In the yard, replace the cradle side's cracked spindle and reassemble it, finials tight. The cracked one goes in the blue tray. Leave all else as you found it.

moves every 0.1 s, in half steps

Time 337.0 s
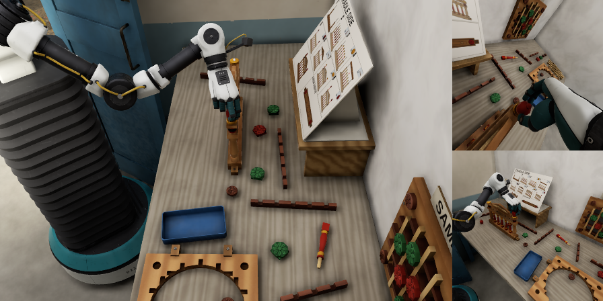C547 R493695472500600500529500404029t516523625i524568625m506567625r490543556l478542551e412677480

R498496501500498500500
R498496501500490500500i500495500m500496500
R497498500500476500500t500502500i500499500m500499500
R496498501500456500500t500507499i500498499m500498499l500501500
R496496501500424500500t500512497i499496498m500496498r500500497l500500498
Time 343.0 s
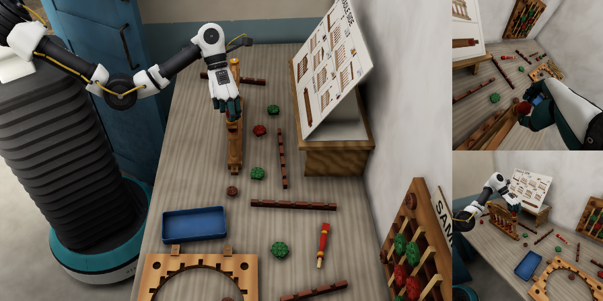C547 R493695472500600500529500404032t516523625i524570625m507570625r490541561l479539554e412677480

R497496502500496500500
R498496501500490500500t499501499i500496500m500496500
R497496500500478500500t499501500i500496500m500496500
R497496500500456500500i500496500m500496500
R497498500500424500500t499500500i500496500m500495500
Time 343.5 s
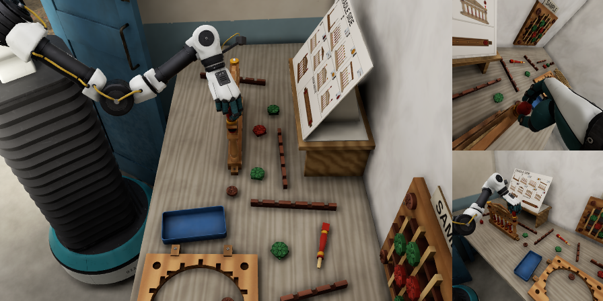C547 R494695472500600500551500414027t515522625i524565625m507564625r490540566l478539559e410679476

R497498500500398500500t500503500i499500500m499500500
R496496501502386499500t500508498i500499499m500499499r500500498l501501499
R497494502502384499500t501511498i499498499r500500497l501501497
R495494504501384502500i500496499m500497499
R497492505501390502500t500508499i499495499r500500497
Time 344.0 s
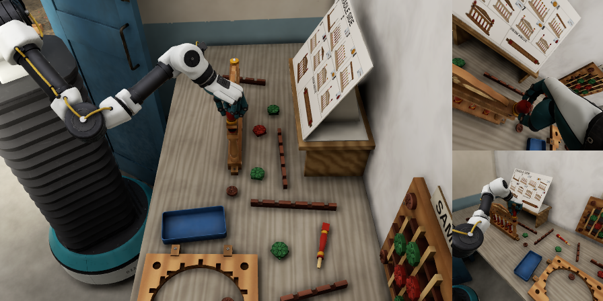C547 R493695471500600498600500496025t516526624i524567626m506564625r490540563l479540557e399670440

R497492505503404500500t499506499i499493499r500500497l500500498
R495492507503416500500i499493499m500496499l500500498
R495492507503422500500r500500497l500500498
R495492504503424500500l500501498
R495490504503426500500i499492498r500501498l500501498
